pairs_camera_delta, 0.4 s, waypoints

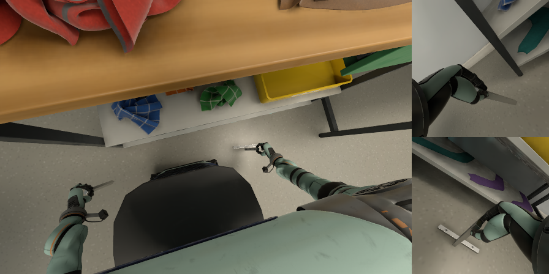R 288 67 891, -34 9 94, -5 -100 8, 3, tips 14 28 104, 14 50 105, 5 38 53. L -437 203 607, -13 9 99, 54 84 0, 2, tips 12 -33 103, 17 -45 104, 3 -51 106. Base. Head -15 55. Camera 1011, 13 -9 -99

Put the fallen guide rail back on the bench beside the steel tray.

R: position x=-6 y=+0 z=-1 grip=-3 thumb thumb_x=+1 thumb_y=+15 thumb_z=-5 index index_x=+2 index_y=-13 index_z=-5 middle middle_x=+0 middle_y=+0 middle_z=+0 | L: position x=+0 y=+0 z=-1 rotation rx=-0.1 ry=+0.0 rz=+0.0 grip=-2 thumb thumb_x=-3 thumb_y=-10 thumb_z=-4 index index_x=+0 index_y=+0 index_z=+0 middle middle_x=+1 middle_y=+10 middle_z=-5 | base forward=+0 left=+0 turn_left=+0.0 | head pan=+0.1 tilt=+0.0
